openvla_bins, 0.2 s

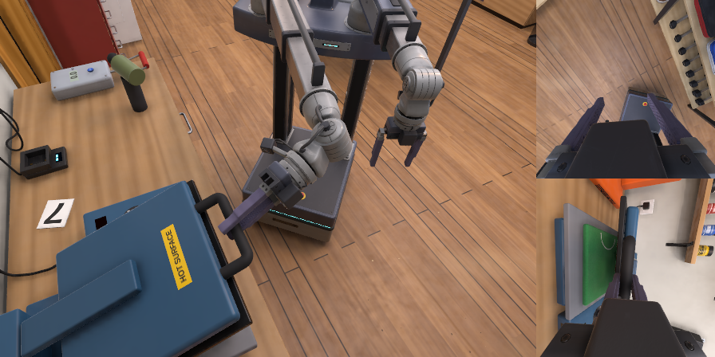R -66 88 586, -75 66 -6, -35 -47 -81, 19. L 322 -44 889, 0 64 77, -100 0 1, 80. Camera 1596, -1 -64 -77

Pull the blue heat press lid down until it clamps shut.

133 141 147 139 149 113 1 128 128 128 128 128 128 255
